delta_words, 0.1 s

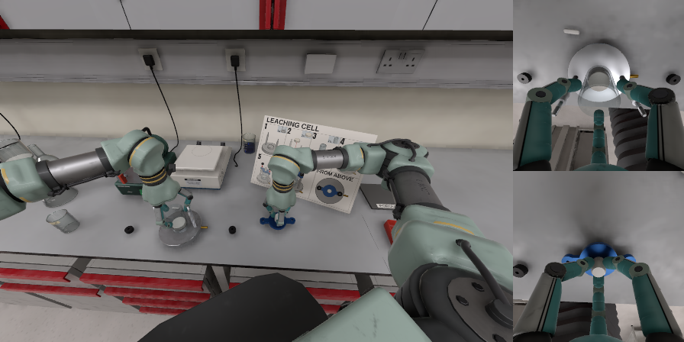R 76 506 353, 0 100 0, 87 0 -49, 16, tips 0 -16 146, 14 8 146, -14 8 146. L -264 454 328, 0 100 0, 86 0 51, 59, tips 0 39 146, 33 -17 146, -33 -18 146. Base. Head -24 40. Camera 551, 0 65 76, 100 0 0

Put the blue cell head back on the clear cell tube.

R left 19 up 41 near 1 tipaway 0 close 15t500512494i485492491m515492491 L left 1 up 24 open 8t500503500i503498500m497498500 B500500500
